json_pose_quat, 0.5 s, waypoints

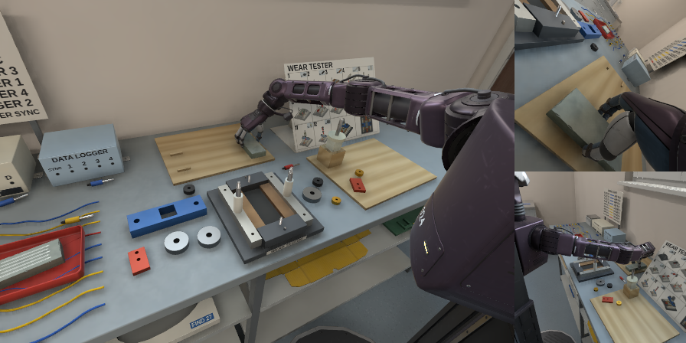R 568 -412 30, 11 -9 -99, 63 77 0, 48, tips 13 8 105, 19 69 105, 5 69 105, -9 34 53, -18 33 48. Base. Camera 265 322 514, 27 -75 -61, -92 -39 7
{"arm": {"position": [0.568, -0.412, 0.030], "rotation": [0.066, 0.335, 0.940, -0.024], "gripper": 0.048, "thumb": [0.013, 0.008, 0.105], "index": [0.019, 0.069, 0.105], "middle": [0.005, 0.069, 0.105], "ring": [-0.009, 0.034, 0.053], "little": [-0.018, 0.033, 0.048]}, "base": [0.000, 0.000, 0.000]}

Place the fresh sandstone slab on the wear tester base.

{"arm": {"position": [0.561, -0.372, 0.069], "rotation": [0.035, 0.301, 0.953, -0.014], "gripper": 0.033, "thumb": [0.016, 0.048, 0.093], "index": [0.018, 0.047, 0.100], "middle": [0.005, 0.046, 0.099], "ring": [-0.008, 0.034, 0.049], "little": [-0.018, 0.034, 0.044]}}
